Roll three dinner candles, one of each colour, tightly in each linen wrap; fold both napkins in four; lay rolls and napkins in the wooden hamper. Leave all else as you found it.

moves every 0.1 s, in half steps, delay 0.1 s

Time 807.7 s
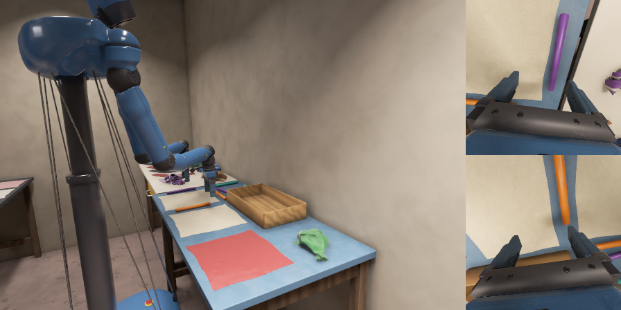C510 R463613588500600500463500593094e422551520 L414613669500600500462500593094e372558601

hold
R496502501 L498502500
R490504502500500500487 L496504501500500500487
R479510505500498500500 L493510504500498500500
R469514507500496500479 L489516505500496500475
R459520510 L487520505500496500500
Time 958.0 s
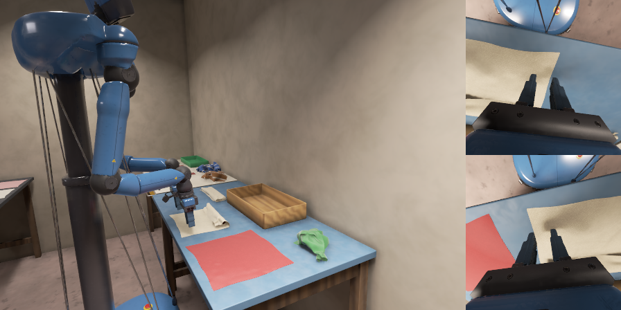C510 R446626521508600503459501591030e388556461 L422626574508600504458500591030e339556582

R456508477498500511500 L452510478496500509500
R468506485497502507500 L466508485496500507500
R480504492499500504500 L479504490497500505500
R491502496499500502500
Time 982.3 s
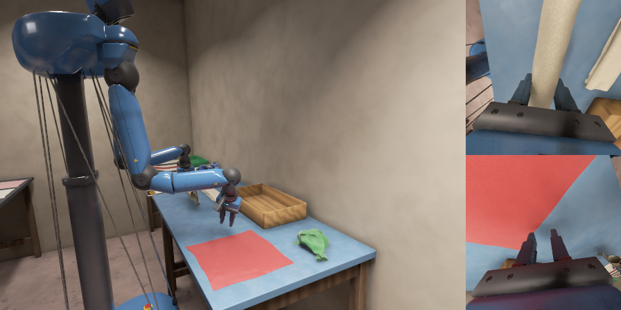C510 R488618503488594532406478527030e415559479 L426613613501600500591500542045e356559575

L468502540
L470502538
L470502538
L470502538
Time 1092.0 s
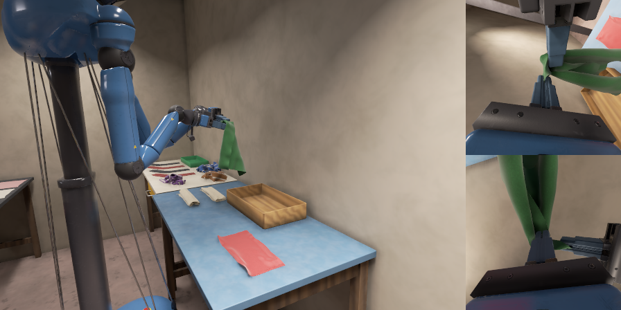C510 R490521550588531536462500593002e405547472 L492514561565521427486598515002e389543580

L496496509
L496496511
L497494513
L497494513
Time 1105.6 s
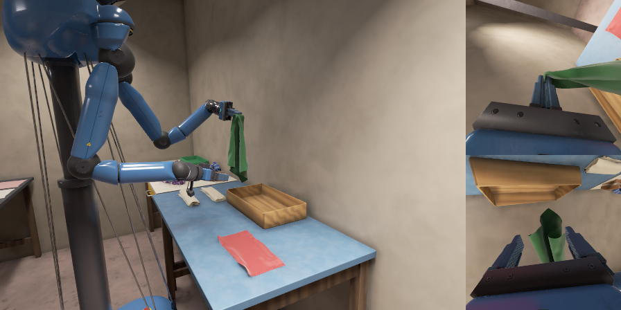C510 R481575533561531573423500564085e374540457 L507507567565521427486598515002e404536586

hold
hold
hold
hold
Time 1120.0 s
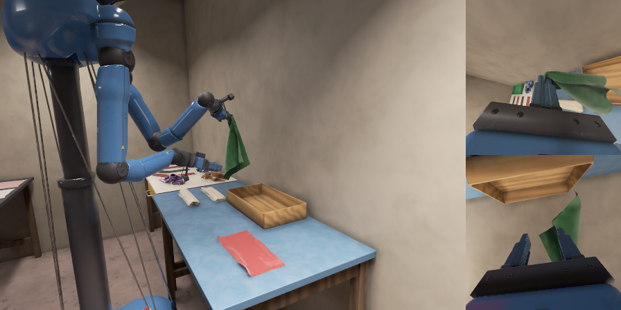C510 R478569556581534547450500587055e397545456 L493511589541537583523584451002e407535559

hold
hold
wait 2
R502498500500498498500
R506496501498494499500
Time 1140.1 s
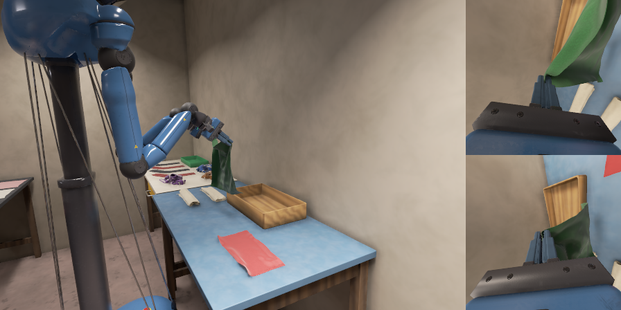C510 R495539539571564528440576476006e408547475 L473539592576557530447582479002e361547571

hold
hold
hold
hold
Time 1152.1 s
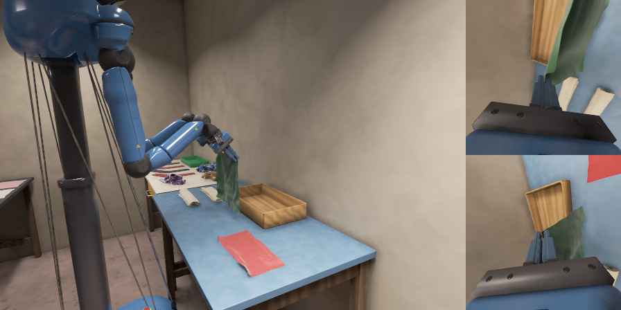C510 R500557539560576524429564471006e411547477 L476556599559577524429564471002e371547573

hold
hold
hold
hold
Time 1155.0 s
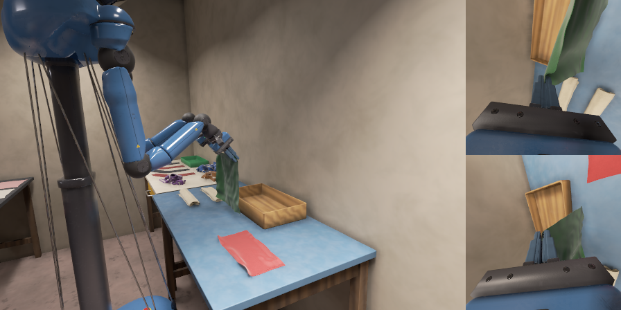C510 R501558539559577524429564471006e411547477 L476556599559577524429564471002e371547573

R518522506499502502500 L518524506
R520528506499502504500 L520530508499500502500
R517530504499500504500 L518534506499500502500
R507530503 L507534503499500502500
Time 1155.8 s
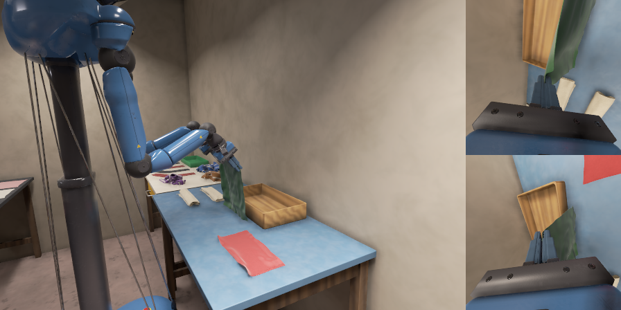C510 R502570539556580523426560471006e411547477 L478570599556580523426560470002e371547573

R461526484499500504500 L461526484497500505500
R464526486499500502500 L464528486499500504500
R464528486497500503500 L464530486499500504500
R464530486497500505500 L464530486
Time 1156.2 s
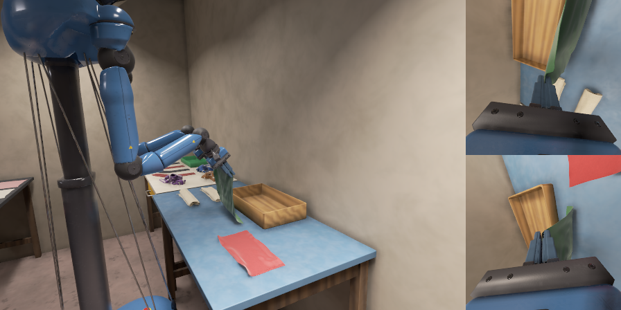C510 R494576536554581522425558470006e405547472 L470576596553582521424558469002e363547571

R466532485 L466530485499500502500
R466532485500500502500 L466530485
R466532485499500502500 L466532485499500504500
R466530485499500502500 L466532485
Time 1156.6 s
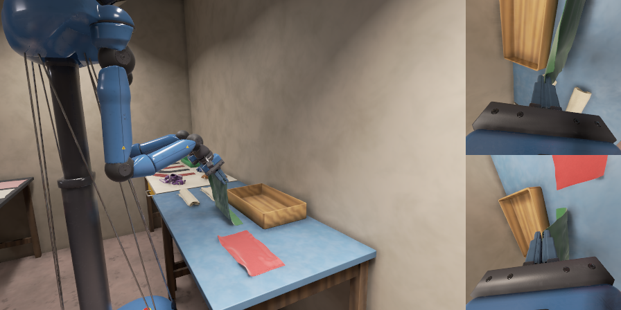C510 R486583532552583521423556470006e399547466 L462583593552583521423556469002e354546570

R466532485499500504500 L466532487499500502500
R466532487 L466532487499500502500
R466532487499500502500 L466532485499500502500
R466532485499500502500 L464532486499500502500
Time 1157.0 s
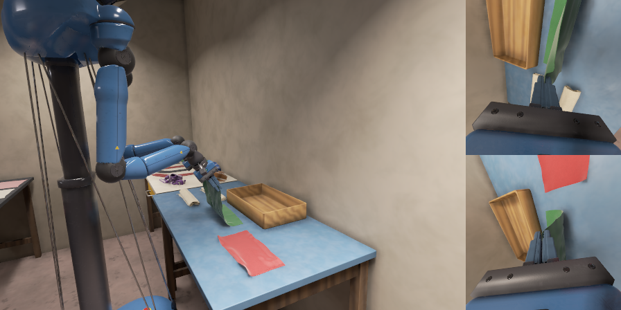C510 R479590529551584520422554469006e394546461 L455590590550584520422554468002e347545570

R466532485 L466532487499500502500
R466532487500500502500 L468532487
R466532487 L466532485500500502500
R468532487499498502500 L466532485500500502500
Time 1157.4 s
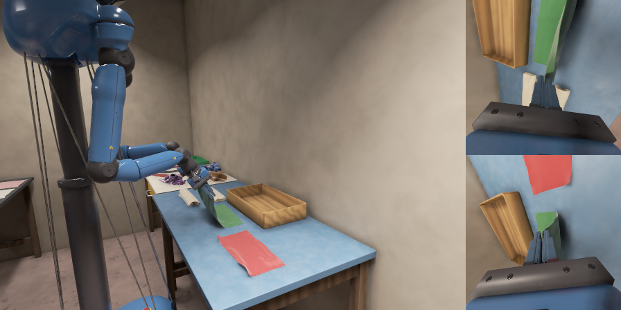C510 R471597526549585520421553469006e390544455 L447597587549585520421553468002e340544570

R466534485 L468532487499500502500
R466532485500500502500 L466534487
R468532487500500502500 L466532487499500502500
R468534487499500502500 L466532487
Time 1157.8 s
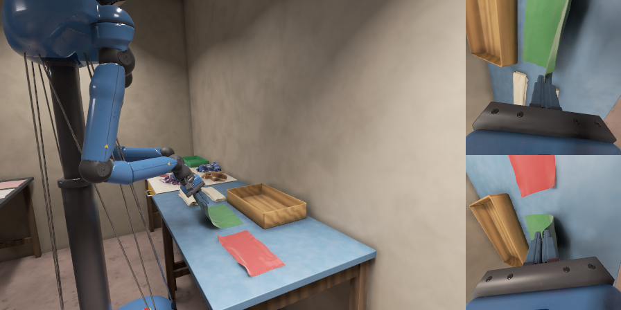C510 R464604523548585520421552468006e388543450 L440605584547586519420551468002e334542571

R466532487499500502500 L468532487
R466532487 L468534487
R468534487500500502500 L468534487
R468534487 L468534487499500502500
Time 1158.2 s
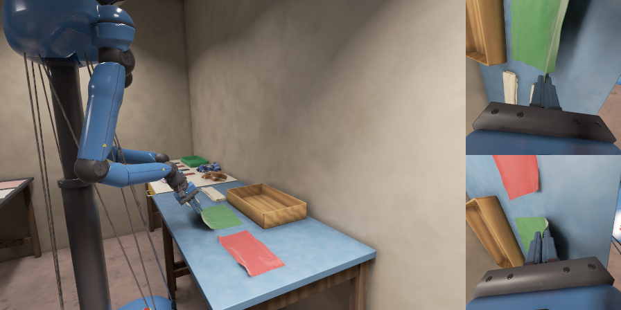C510 R457612521547586519420551468006e387541445 L433612581547586519420551468002e329540573

R470534486 L468534487
R470534486 L470534486
R469534489 L468534487
R469534489 L471534488
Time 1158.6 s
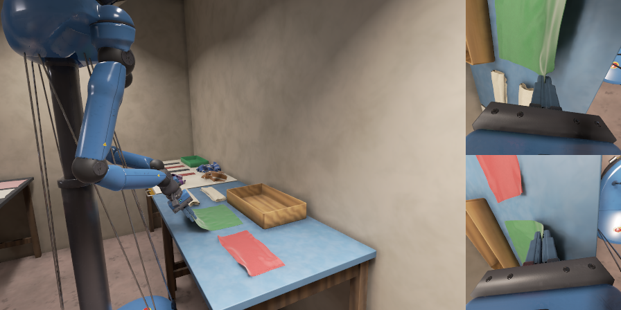C510 R450619518547586519420551468006e388540441 L426620578546587519420550467002e326538576

R471534488 L471534488
R471536488 L471536488
R471536488 L471536488
R475532489 L475532489
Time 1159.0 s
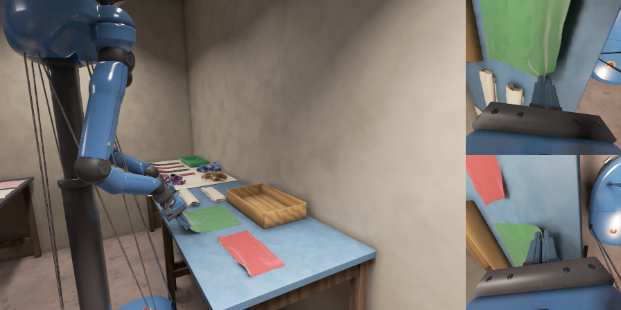C510 R444627515547586519420551468006e392539438 L419628575546587519420550467002e324537580

R480528492 L479528490
R486520495 L486520493
R491512496 L491512496
R496506499 L496506499
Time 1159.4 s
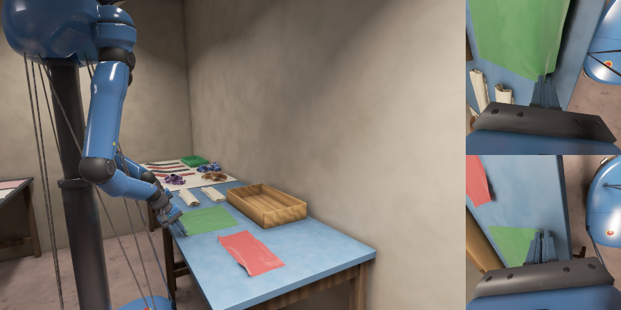C510 R440633514547586519420551468006e396540437 L415633574546587518420550467002e325537585

hold
hold
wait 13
R500498498500500500507 L500498498500500500510
R498498499500500500510 L500498498500500500508
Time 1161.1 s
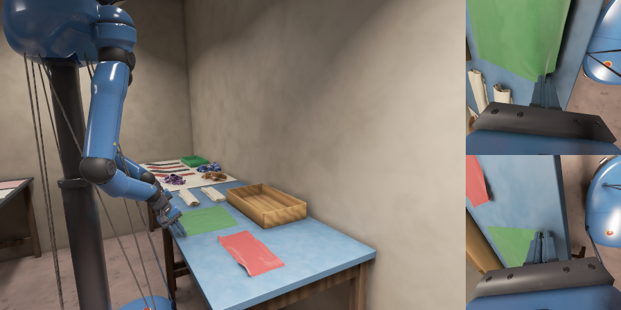C510 R439633513547586519420550468006e396540437 L415633574546587518420550467002e326537585

R498498500500500500504 L500496500
R500496500 L498496500502500500514
R500494500 L498496499
R498494499498500500509 L500496498500500500510
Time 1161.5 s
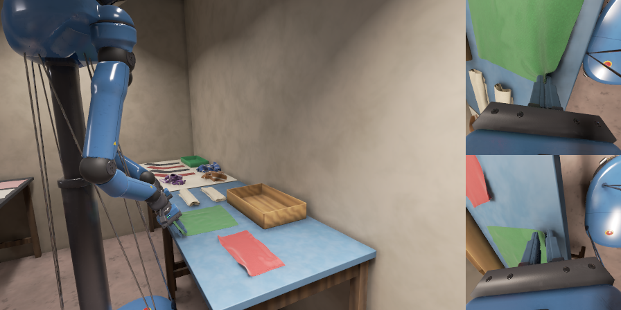C510 R439633513547586519420550468011e397539436 L415633574546587519420550468010e326537586

L500496500
L498496500
hold
R500498500
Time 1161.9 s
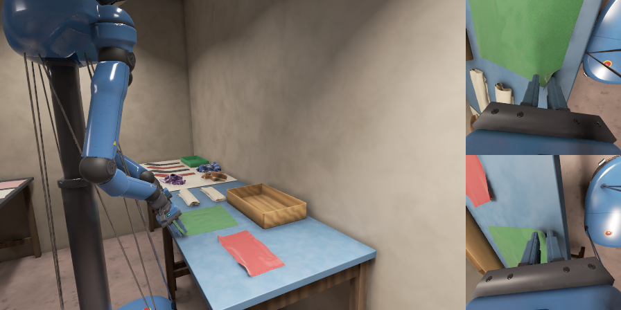C510 R439632513547587518420550468020e397539436 L414632573546587519420550468020e325537587

hold
hold
hold
hold
R498494499500500502500 L498494499
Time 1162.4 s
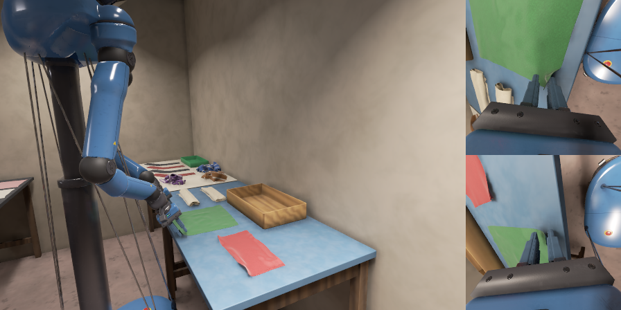C510 R439632513547587518420550467020e397539436 L414632573546587519420550468020e325537587

R494486499499500504506 L495486497499500502506
R491476498497500507500 L493476496497500507500
R491468496498500509512 L491466496496500509511
R496464499496500511500 L496462499495500514500
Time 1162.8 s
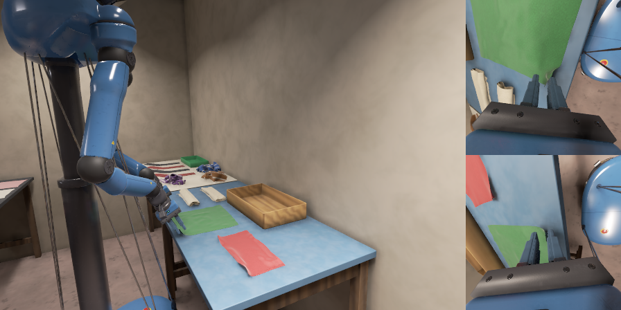C510 R438629513544588518418547467020e396539434 L414629573544588518419548467020e324536587

R505464505493500514517 L505464503493500516511
R519470512491500516500 L522472507493500516500
R533478517492500518505 L534478513494500518505
R542482521492500518500 L541482517492500518500
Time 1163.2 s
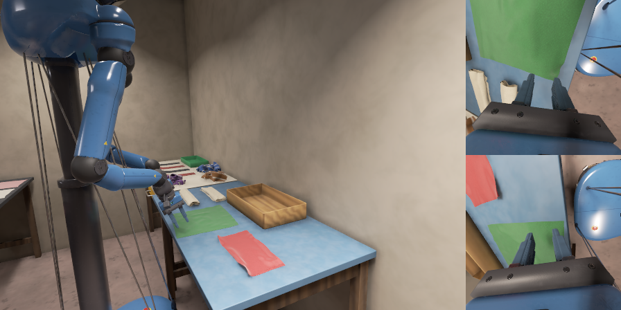C510 R440621514533594513413535465042e390539437 L416621574533593514413536465042e322536580

R544486523494500518500 L546486520492500518500
R544494523494500518500 L548494520492500518500
R544500521492500518500 L547500518494500518500
R544506521491500516500 L545508518494500518500
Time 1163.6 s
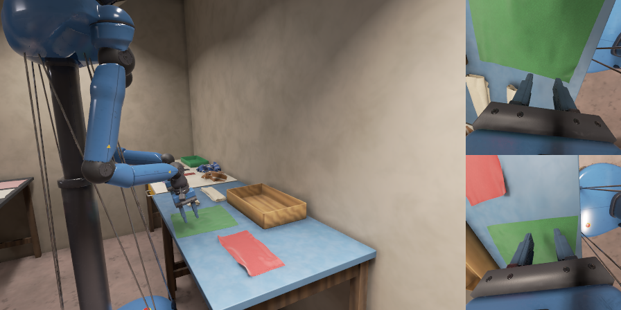C510 R449619519519598508409521463042e389543451 L426619578520598507409521463042e334542571

R542514523493500514503 L546512520493500516503
R542518521495500514500 L546516520495500514500
R541516519495500514500 L545518518495500514500
R537514518494500512500 L541516515495500514500
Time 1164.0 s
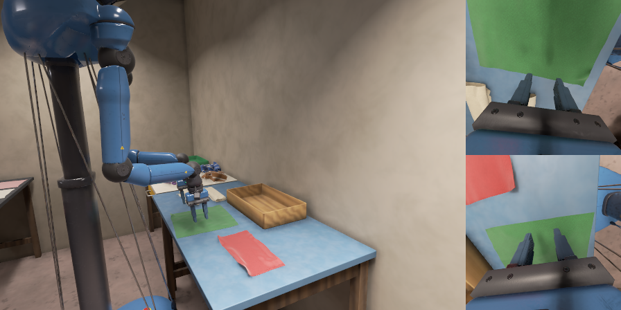C510 R459622523508600504408509463042e398546465 L436622582508600503408509463045e351546570

R532512515494500512500 L534512515496500511500
R523510511496500507500 L525508511497500507500
R514506507499502504500 L515504505499500504500
L506502501
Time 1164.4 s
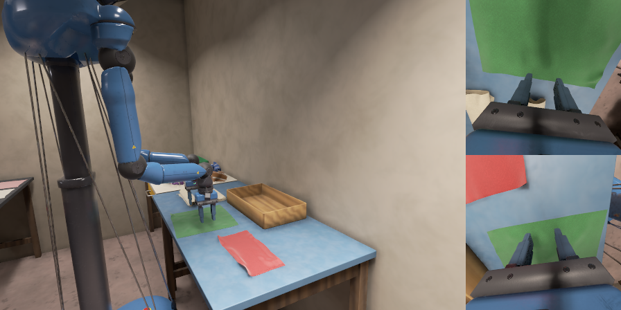C510 R465625527500600500407500462045e407547474 L443625585501600500407501463045e365547572

R500498500500500500500 L500500500500500500500
hold
hold
R500504500 L500504500
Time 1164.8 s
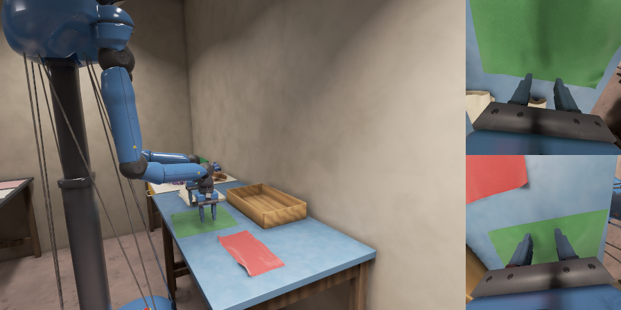C510 R465625527500600500407500463045e408547475 L443625585500600500407500463045e366547572

R500508500 L500508500
R498514500 L500514500
R498520500 L498520500
R498526499 L496526501
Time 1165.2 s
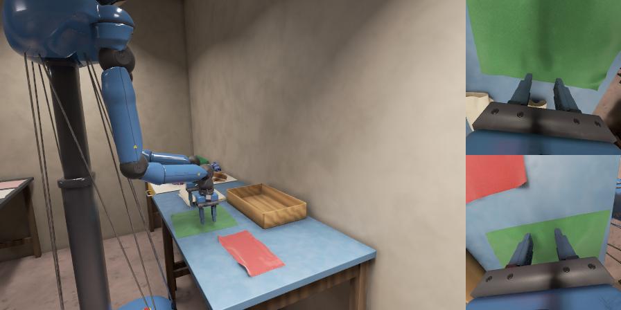C510 R465627527500600500407500463045e408547475 L443627585500600500407500463045e367547572

R498530499 L496530501
R498528499 L498528499
R498522499 L498522499
R498516499 L498516500
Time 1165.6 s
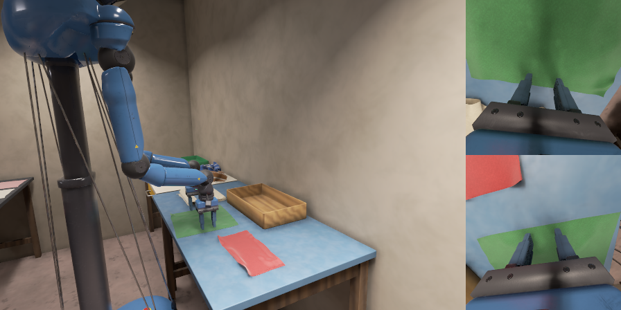C510 R465633527500600500407500463045e409547476 L442633585500600500407500463045e368547572

R500510500 L498510500
L500504500
R500500500
hold
hold
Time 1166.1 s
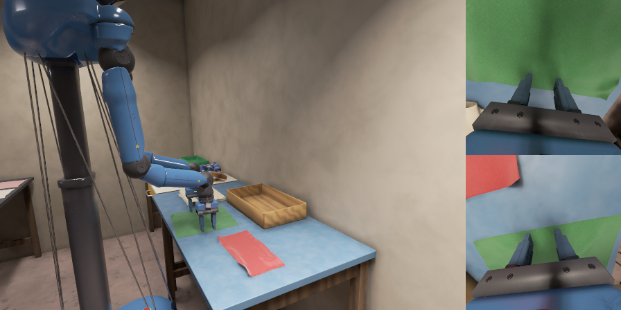C510 R465635526500600500407500463045e410547476 L442635585500600500407500463045e369547572

R500502500
R500504500 L500502500
R500506500 L500504500
R500506500500500500497
R500506500500500500509 L500504500500500500497
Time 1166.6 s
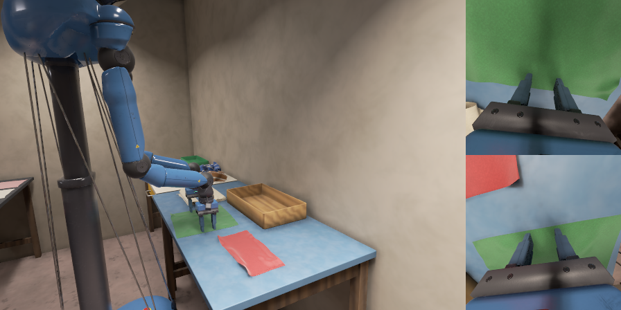C510 R465636526500600500407500463045e410547477 L442636585500600500407500463045e369547572

L500504500500500500496
L500506500500500500509
hold
R500506500500500500494 L500504500500500500497
